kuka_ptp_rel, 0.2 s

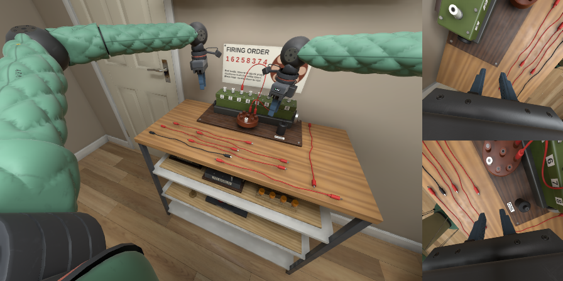R joints 111 26 -101 101 108 -80 -2, 744 34 1006, 2 8 -100, 96 -27 0, 30. L joints 118 55 -112 94 109 -87 -39, 815 386 1035, 2 -8 -100, -97 -25 0, 31. Torso joints 535. Base. Camera 141 38 1304, 70 32 -64, 41 -91 0

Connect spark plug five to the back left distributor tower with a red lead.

R: PTP_REL {A1 0.54, A2 -3.67, A3 -2.15, A4 -1.03, A5 0.22, A6 -4.70, A7 -0.93}
R: GRIP(34.5)
L: PTP_REL {A1 0.83, A2 1.14, A3 -2.79, A4 3.37, A5 -5.22, A6 -3.32, A7 -0.72}
L: GRIP(33.5)
